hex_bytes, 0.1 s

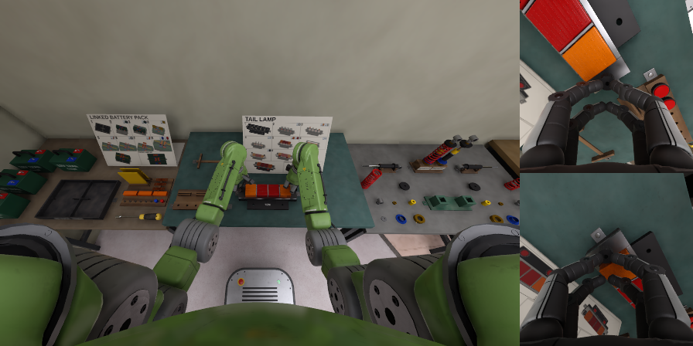R 153 749 414, -4 100 3, -59 0 -81, 10, tips 18 -12 145, 18 14 145, -18 10 144, -18 -9 144. L -101 749 418, -3 100 4, -61 1 -79, 9, tips 18 12 146, 18 -13 145, -18 -7 144, -18 6 144. Base. Head 0 57. Camera 817, 0 84 55, 100 0 0

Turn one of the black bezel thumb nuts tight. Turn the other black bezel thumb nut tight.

7FF7CE80083180CAD4FFF8008267E68007CD7E78007D67E98008497E680A7D480082F7F3AD4FFF80080080080080E7FF8008147F48007EB7F4800800800800800
